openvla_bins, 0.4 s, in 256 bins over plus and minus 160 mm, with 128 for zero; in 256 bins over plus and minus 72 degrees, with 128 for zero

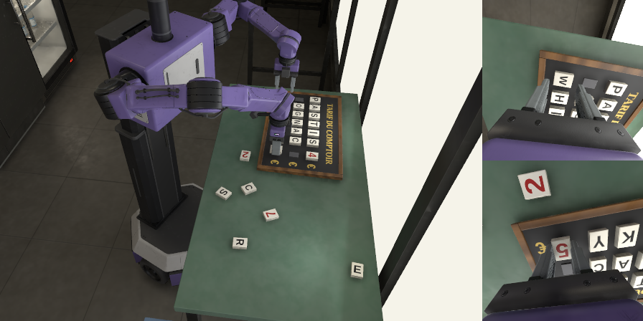R 127 -46 1487, 0 70 71, 16 -71 69, 32. L 178 -300 1692, -1 70 72, 99 12 -10, 51. Base. Camera 1896, 1 -70 -72

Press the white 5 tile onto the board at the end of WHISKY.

128 132 131 128 128 128 0 128 128 128 128 128 128 139 128 128 128
